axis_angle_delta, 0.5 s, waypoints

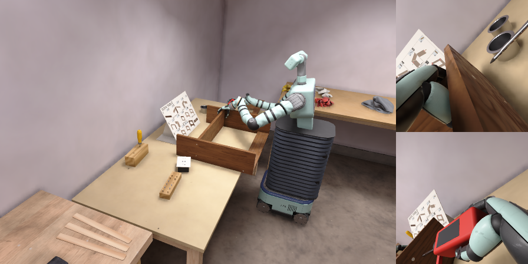R 624 -115 856, 10 99 1, 99 -10 0, 34, tips -4 17 101, 18 61 104, 5 66 106. L 624 122 826, 20 -1 -98, -98 -1 -20, 44, tips 13 -10 104, 17 -67 105, 4 -66 105. Base. Camera 27 2137 1787, 33 -82 -47, -92 -39 4

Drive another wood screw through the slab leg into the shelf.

right position: -0.2 0.0 2.1; rotation: 0.96 -0.28 -0.09 0.1; gripper: 1.9; thumb: 0.7 2.4 -0.5; index: 0.0 -1.0 -0.2; middle: -0.1 -1.3 -0.3
left position: -0.1 0.5 1.6; gripper: 4.2; thumb: 0.0 -0.1 0.0; index: 0.0 0.0 0.0; middle: 0.0 -0.1 0.0
base: 0.0 0.0 0.0
